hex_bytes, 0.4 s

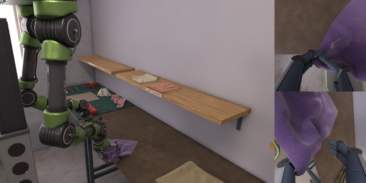R -137 768 1085, 55 73 41, 69 -67 27, 45, tips 0 -31 146, 12 30 147, -12 30 146. L -275 769 1300, 24 91 34, 45 21 -87, 0, tips 0 5 143, 12 -4 145, -12 -8 145. Base. Camera 1607, 0 33 94, 100 0 0

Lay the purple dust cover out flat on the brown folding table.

6727F977A7EA81B870A36800800800800800800800800800800800800800800800FFF800800800800800800800800800800800800
